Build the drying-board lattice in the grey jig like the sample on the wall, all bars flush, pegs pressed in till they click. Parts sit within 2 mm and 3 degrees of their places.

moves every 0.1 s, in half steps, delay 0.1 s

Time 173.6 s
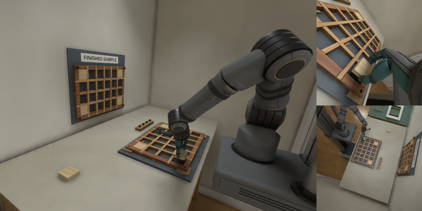C515 R534588401507600502544495590044t513511604i520567605m506567605e567488341

hold
hold
hold
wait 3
R498508500500498498500
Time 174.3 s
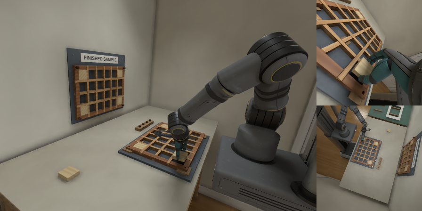C515 R534591401507600502544495590044t513511604i520567605m506567605e565489341

R496518499501496496500t500517498i500492500m499491499
R496518499
R496514499
R494506499
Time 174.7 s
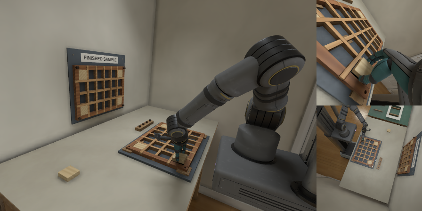C515 R534593401509600503543493590044t513511604i520567606m505567606e564491341

R492504499498500502500
R494502501499500504500
R498504502497500508500
R503504504496500513500
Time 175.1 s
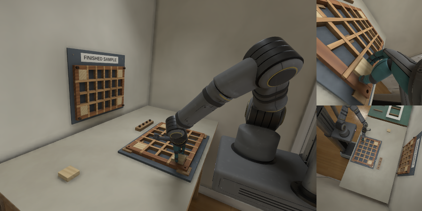C515 R533594401508600503543494590044t513511604i520567606m505567606e563492340

R505504503494500513500
R505504503495500511500
hold
hold
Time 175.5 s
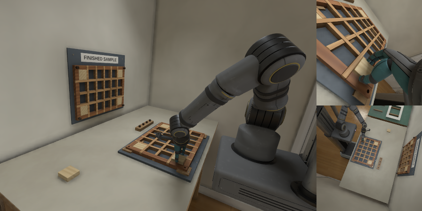C515 R533594401501600500543499590044t513511604i520567606m505567606e564490341

hold
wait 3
R500502502
R502504502498500502500t501513498i500494499m500493498
Rt500504500i500498500m500498500
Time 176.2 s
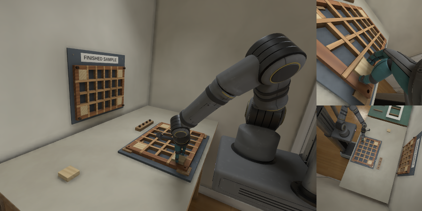C515 R533595401500600500543500590044t513511604i520567606m505567606e564490341

R502504502t500499500i500501500m500501500
R500502502t500499500i500502500m500501500
R500500502t500499500i500502500m500502500
R498496502t500498500i500503500m500503500
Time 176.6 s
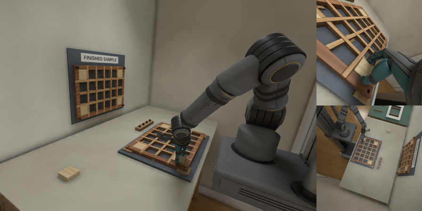C515 R534595401500600500543500590048t513508604i520569606m505568605e564490341

R498492502t500495500i500505500m500507500
R492478499500496500500t500496500
R483466494500490500500t500498500m500503500
R459468484500476500500t500494500i500506500m500506500
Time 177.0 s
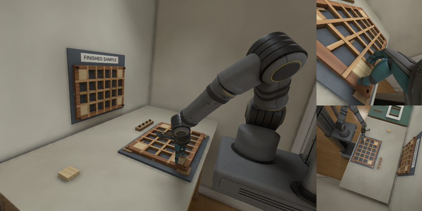C515 R533593401500600500542500591057t513504605i520573606m505574606e565489341

R438478474500464500500
R421490467500454500500
R414496464500450500500
R412498462500450500500
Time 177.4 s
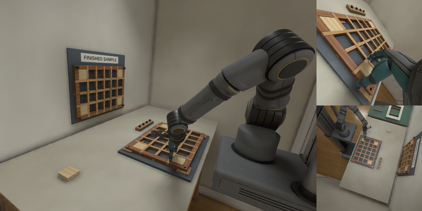C515 R523590396500600500524500597067t513499605i520579606m505579606e567488341

R412500462500450500500
R412500462500450500500
R412500462498450502500
R412500464498450502500
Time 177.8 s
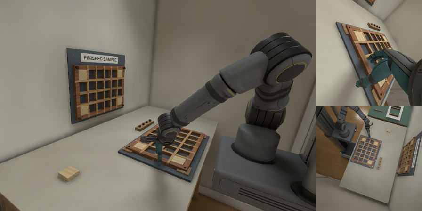C515 R509590390500600500496500600068t513499605i520579606m505579606e566490340

R414500464498450502500
R412498464500448500500
R412498462500448500500
R412498462500448500500
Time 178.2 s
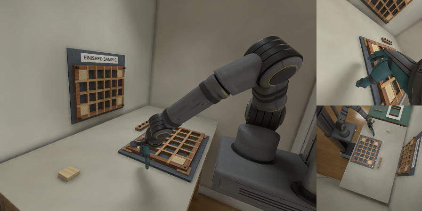C515 R495590384500600500468500595068t513499605i520579606m505579606e563491341

R414500464500450502500
R412500464498450502500
R412498464498450502500
R412498464498450500500
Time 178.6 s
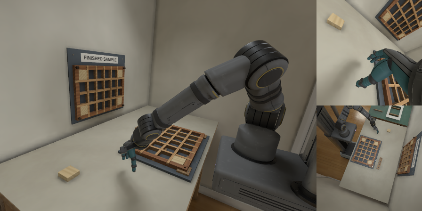C515 R481590377501600500443500582068t513499605i520579606m505579606e558493343

R414498464500450500500
R412498464500448500500
R414498464500450502500
R423498469498456502500
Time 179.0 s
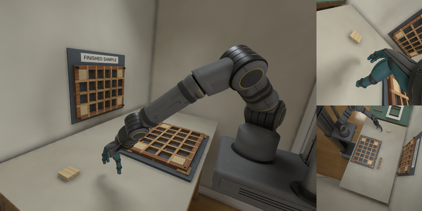C515 R466590371501600500422501563068t513499605i520579606m505579606e552496349

R438498474498464502500
R459498484498476502500
hold
hold
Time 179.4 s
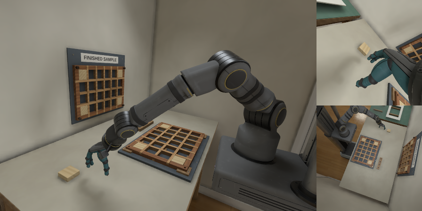C515 R457590367500600500411500546068t513499605i520579606m505579606e546498355

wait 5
R502500502
hold
hold
R502498502
hold
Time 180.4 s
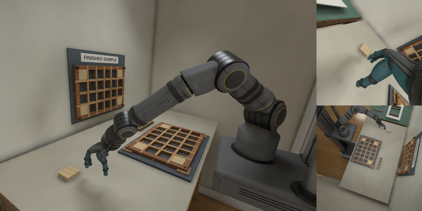C515 R456590367500600500411500546068t513499605i520579606m505579606e546499355

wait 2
B504501500
B516504500
R498500502500500498500 B531507500
B544509500
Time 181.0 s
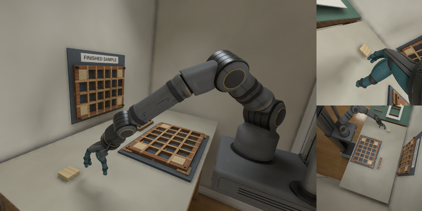C515 R455589367499600500411499546068t513499605i520579606m505579606e543498356

B551510500
B550510500
B541509500
B526506500
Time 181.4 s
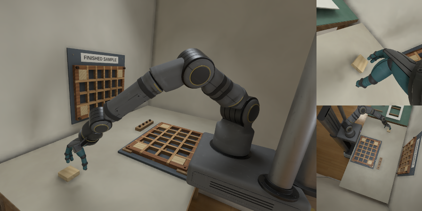C515 R434590372501600500411501546068t513499605i520579606m505579606e524498361

B511503500
hold
hold
hold
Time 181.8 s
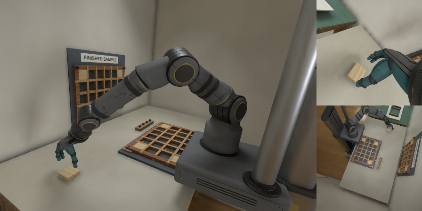C515 R428590373501600500411501546068t513499605i520579606m505579606e517498362

hold
hold
R501524504
R501546504500498502500t500503500i500499500m500498500
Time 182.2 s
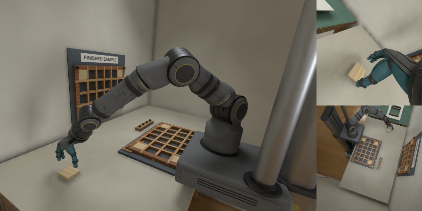C515 R428590373501600500411501546068t513499605i520579606m505579606e517498362

R501554506i499500500m500499500
R501546504t500508501i499498500m500496500
R501536504t500504500i500497500m500496500
R500530502t500504500m500495500
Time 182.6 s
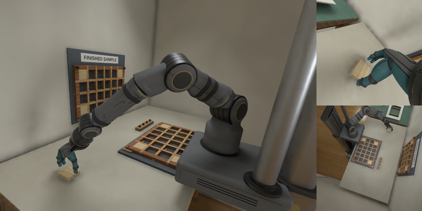C515 R428597374500600500411500545063t513502605i520578606m505578606e515503361

Ri500497500m500495500
R500510502t500503500i500497500m500495500
Rt500503500i500497500m500495500
Rt500498500i500497500m500500499
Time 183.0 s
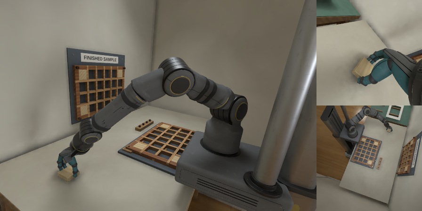C515 R428601374500600500411500545055t513506605i520574606m505572606e514506360

Ri500497500
Ri500497500m500501500
Ri500496500
Rt500499500
Rt500502500i500500499m500498500
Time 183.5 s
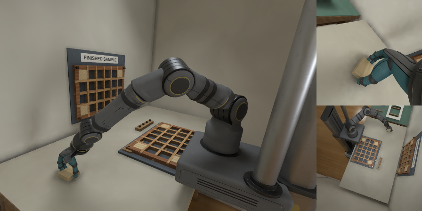C515 R428601374500600500411500545055t513504605i520570606m505572605e514506360

Rt501509500i500498500m500495500
Rt501516500i499495500m500492499
Rt501516499i499493500
R500484502t500516498i499490499m500492498
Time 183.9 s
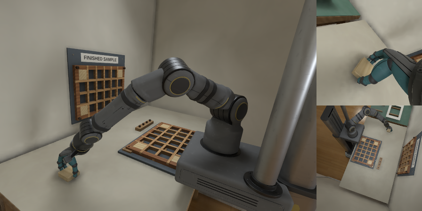C515 R428601374500600500411500545051t513506605i520570606m505570605e514506360

R501458506m500491498
R504436528
R507426564
R514436601
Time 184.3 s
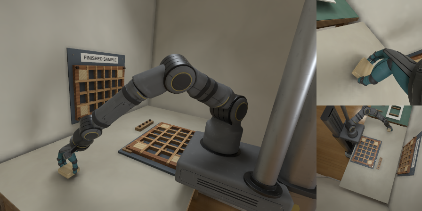C515 R428596374500600500411500545050t512507604i520569605m505569605e515502361

R522458626
R532478639502500500500
R542490641
R554496640
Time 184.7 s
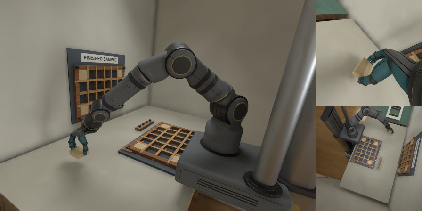C515 R431588392499600500411499545050t512507604i520569605m505569605e517493372

R567498634502502500500
R577500629
R586500621502500502500
R595500616502500502500
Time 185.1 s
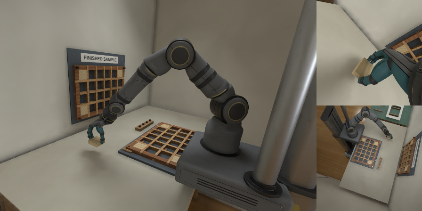C515 R440588414499600502411499545050t512507604i520569605m505569605e519487384

R604498608
R611498601502500500500
R616498595
R621500586502500500500e552470553
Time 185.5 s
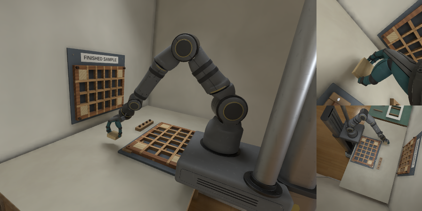C515 R456588432498600503411497545050t512507604i520569605m505569605e525482396

R626500579t502517499
R629500573
R633500568502500500500
R634500564
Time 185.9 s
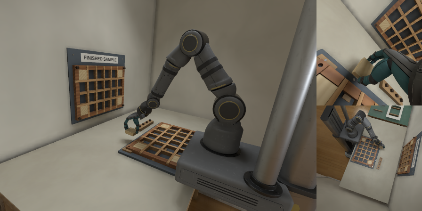C515 R476588445498600504411497545050t513507605i520569605m505569605e534477405

R637500557
R639500553
R640500549
R642500545500500500500
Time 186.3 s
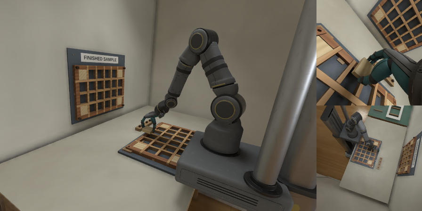C515 R498588455498600505411496545050t513507605i520569605m505569605e543474410

R643500542
R645500538
R644500536502500500500
R646500532
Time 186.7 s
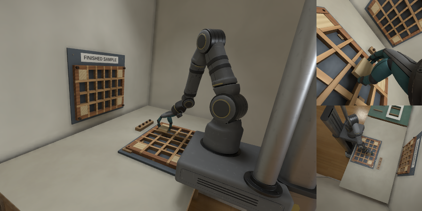C515 R521588462498600505411495545050t513507605i520569605m505569605e551473414

R646502530
R647504526
R647504526
R634506521
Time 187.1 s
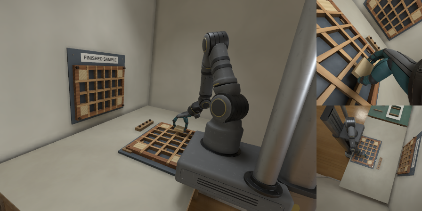C515 R545588468497600507411495545050t513507605i520569605m505569605e557474420

R615508516
R585510512t500517499e515526536
R551512507
R527510504
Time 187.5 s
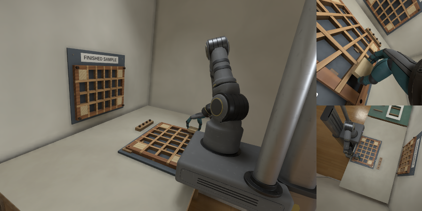C515 R565589470497600506411495545050t513507605i520569605m505569605e562478427

hold
hold
hold
hold
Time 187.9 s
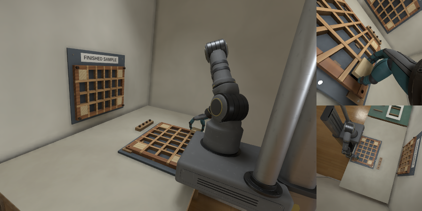C515 R568590471498600506411495545050t512507605i520569605m505569605e562480429

R498500500
hold
hold
hold
R498500500
R496500501
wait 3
R498512500502498502500
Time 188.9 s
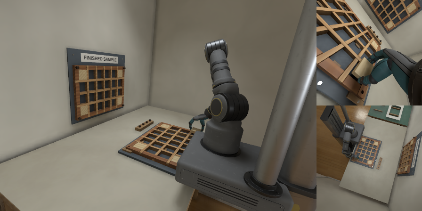C515 R568590471498600506411495545050t512507605i520569605m505569605e562480429

R496522501504498501500
R496522501
R498516500
R499508496
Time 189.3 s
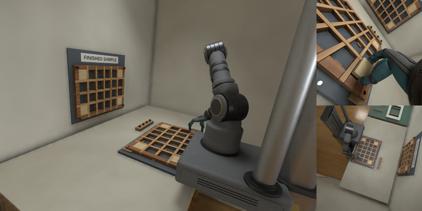C515 R568593471497600508410494544050t512507605i520569605m505569605e562482431

R503504492
R501502494496500499500
R500502498492500497500
R499504504487500496500
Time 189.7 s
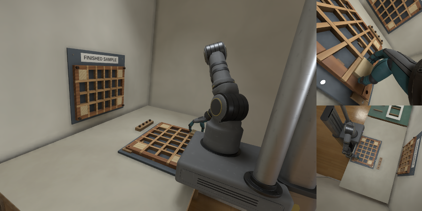C515 R568594470497600507410494544050t512507605i520569605m505569605e563482432

R497506507487500494500
hold
hold
hold
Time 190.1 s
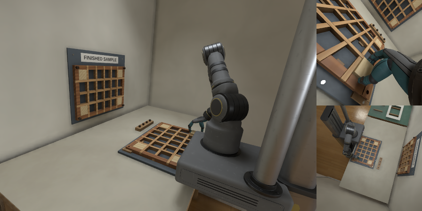C515 R568595470500600501410499544050t512507605i520569605m505569605e561483432

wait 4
R498500502496502499500
Rt501513499i500494499m499494499
R498502502496502499500t500504500i500498500m500498500
Rt500499500i500501500m500501500
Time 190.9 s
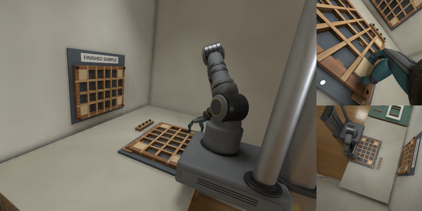C515 R568595471500600499411501545050t512506605i520569605m505569605e561483432

R498502500498500500500t500499500i500501500m500501500
R498498500t500499500i500502500m500502500
R498496500t500498500i500503500m500503500
R498492502t500496500i500504500m500505500
